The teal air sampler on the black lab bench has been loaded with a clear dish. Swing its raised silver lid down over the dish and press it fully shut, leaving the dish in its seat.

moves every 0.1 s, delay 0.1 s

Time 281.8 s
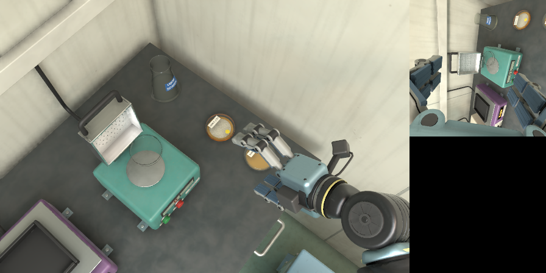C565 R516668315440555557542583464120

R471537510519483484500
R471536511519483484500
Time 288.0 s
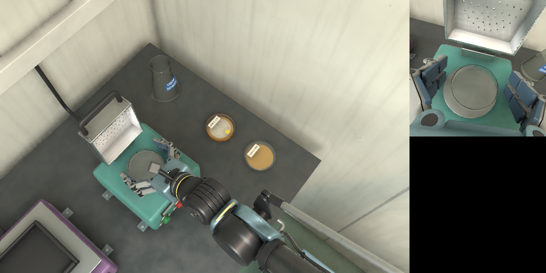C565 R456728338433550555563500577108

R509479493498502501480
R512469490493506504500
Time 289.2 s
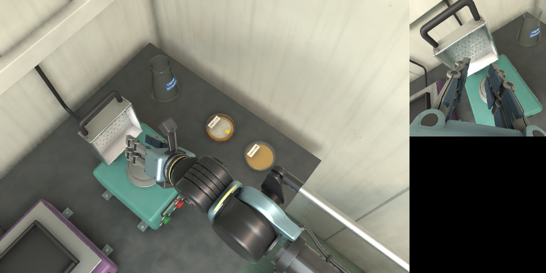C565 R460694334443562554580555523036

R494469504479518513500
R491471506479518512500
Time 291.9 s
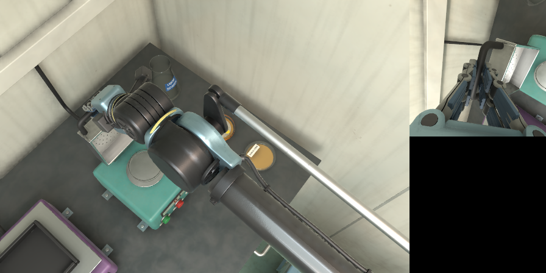C565 R440680350444570544554571455013

R530501474502499501500
R537507469503499501500
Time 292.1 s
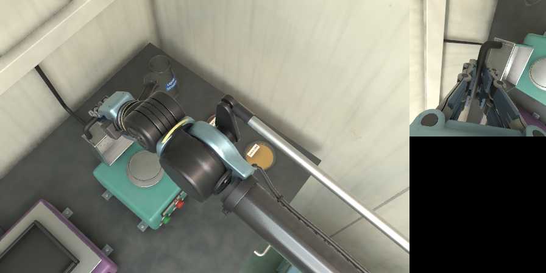C565 R445680345443569545553572455013

R540513467503500501500
R540521466503500501500
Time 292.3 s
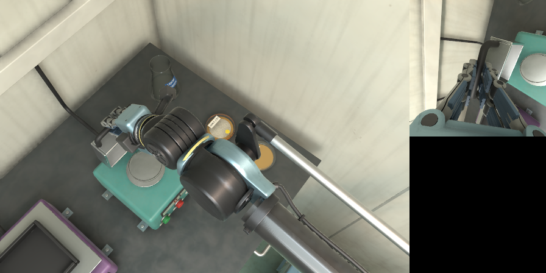C565 R453682339442567546551574457013

R540528467503499501500
R537535469503499502500
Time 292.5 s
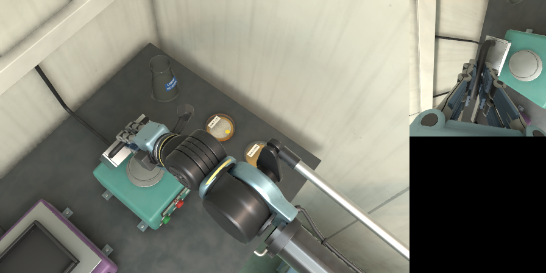C565 R461688332441565548550576458013

R533540472503499502500
R528544476502500501500
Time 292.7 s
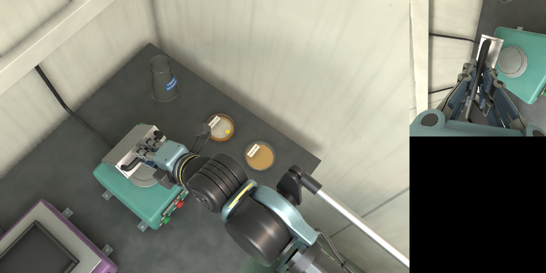C565 R468696327439563549548578460013

R524546479502500501500
R518545484502500501500
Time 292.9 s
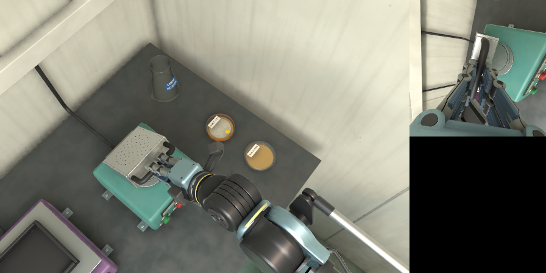C565 R473705323438561550547579461013

R514542488502500501500
R509537492501500501500
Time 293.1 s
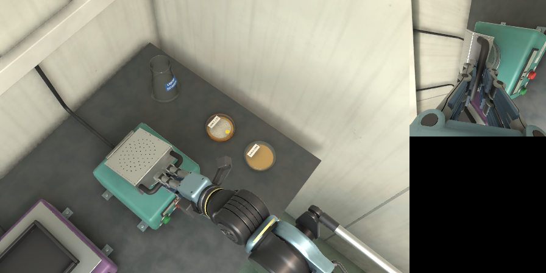C565 R476714320438559551546581462013

R506532494
R503525496500499501500
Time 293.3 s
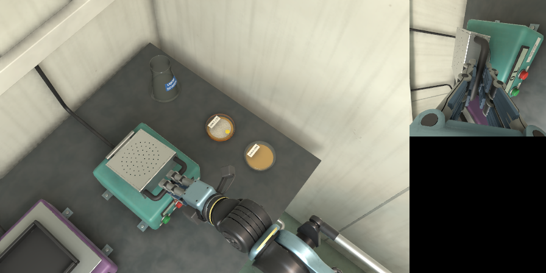C565 R477721319437558551545581463013

R502519497
R501514498500500500500
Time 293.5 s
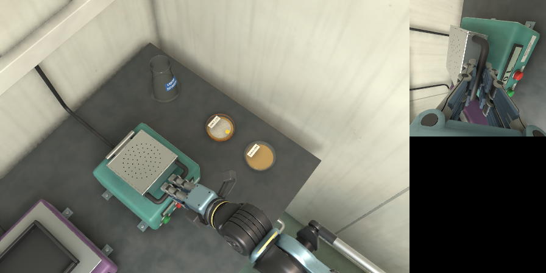C565 R477725319436558551545582464013

R501511498500500500500
R501509499500500500500
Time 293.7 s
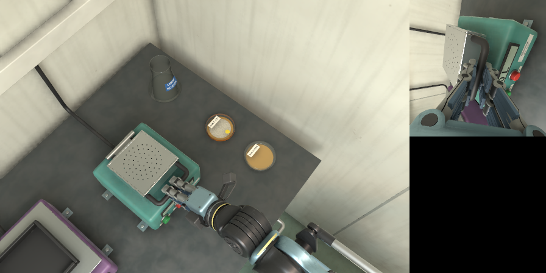C565 R477728319436557552544582464013

R501508499
R501505499
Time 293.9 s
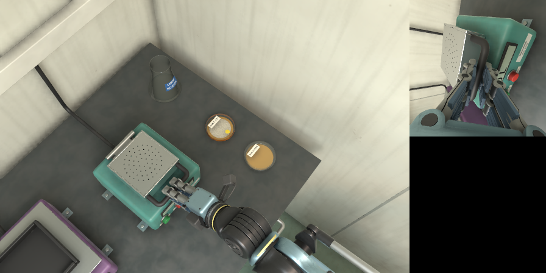C565 R477729319436557552544582464012

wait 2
R501502499
R501500499
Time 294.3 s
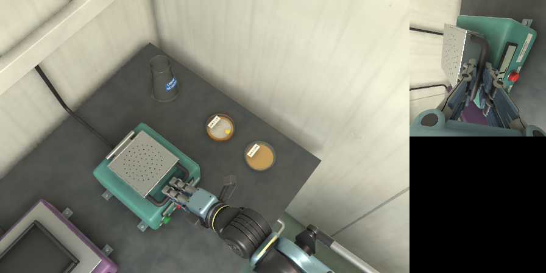C565 R477729319436556552544583464012

R501499499
R501499499499500499513
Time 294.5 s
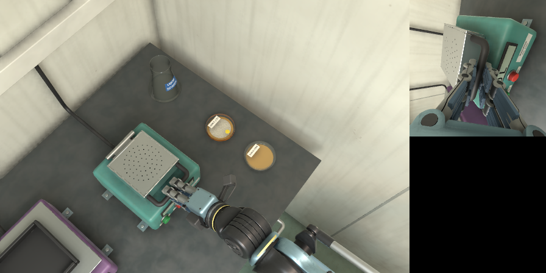C565 R477729319436557552544582464012

hold
R501499499500500500500
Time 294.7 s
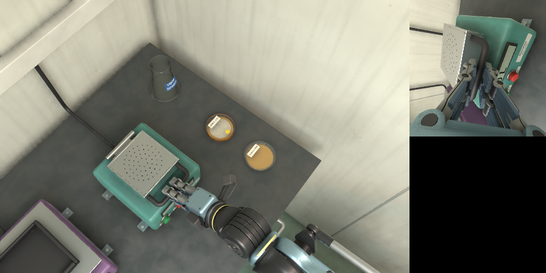C565 R477729319436558551545582464021

hold
R502498499
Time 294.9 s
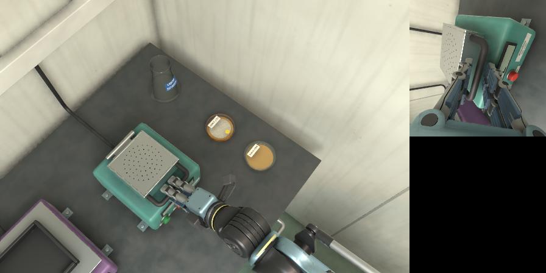C565 R477729319436557552544582464026

R506493495
R512487490500500500525
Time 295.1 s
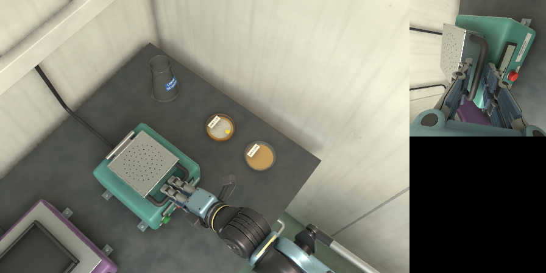C565 R478729319436557552545582464026

R522479482
R529473476500500500540
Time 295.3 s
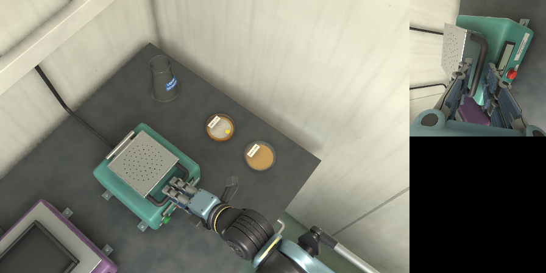C565 R480726316436558551545582464041

R534469472500500500532
R534469472
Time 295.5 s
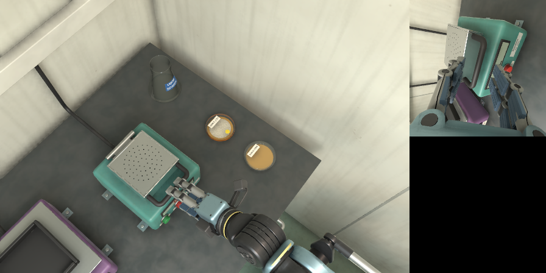C565 R487721311437558551545582463074

R528474477
R520481484
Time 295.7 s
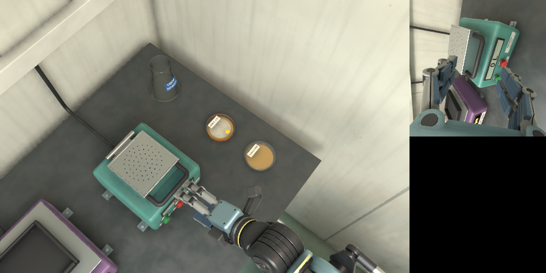C565 R494715305437558551545581463081

R510490492
R505496497
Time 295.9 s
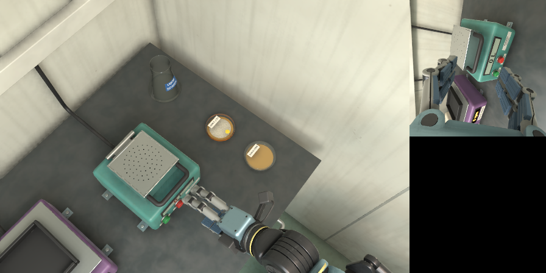C565 R497711303437558551545581463081

hold
hold
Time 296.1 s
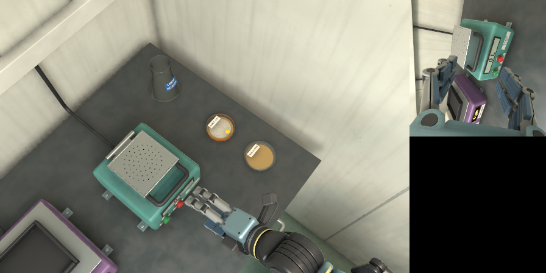C565 R497711303437558551545582463081

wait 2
R501499500
R501499501
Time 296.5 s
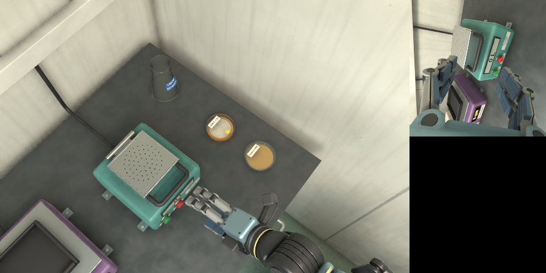C565 R497711303437558551545582464081

hold
hold
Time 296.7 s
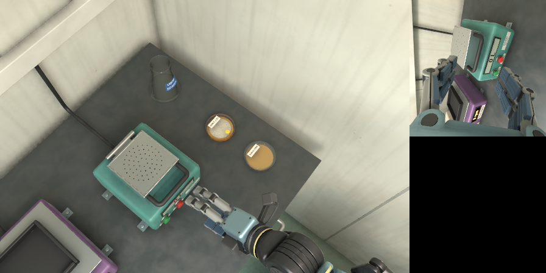C565 R497711303437558551545582463081

hold
hold
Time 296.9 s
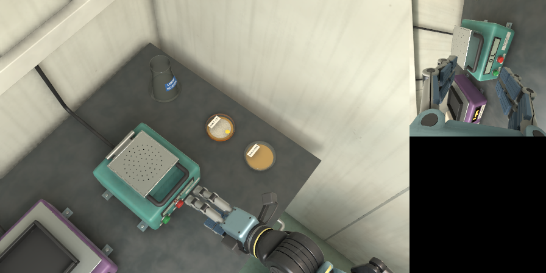C565 R497711303437558551545582464081

hold
hold
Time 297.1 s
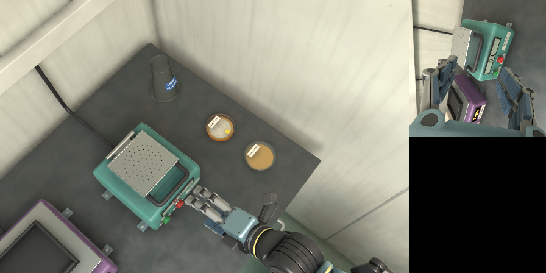C565 R497711303437558551545582464081

hold
hold
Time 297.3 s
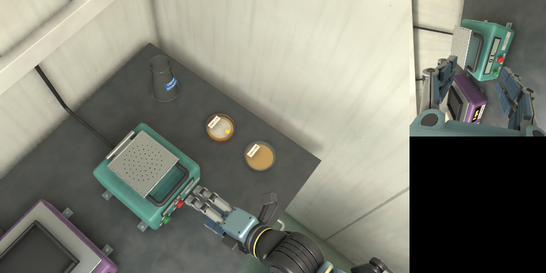C565 R497711303437558551545582464081

hold
hold
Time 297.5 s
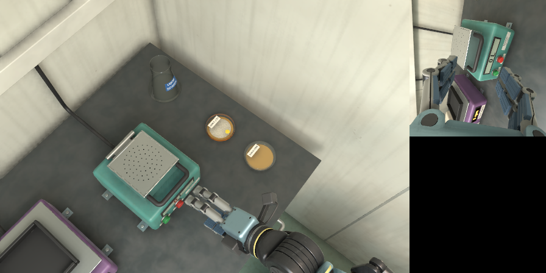C565 R497711303437558551545582464081

done
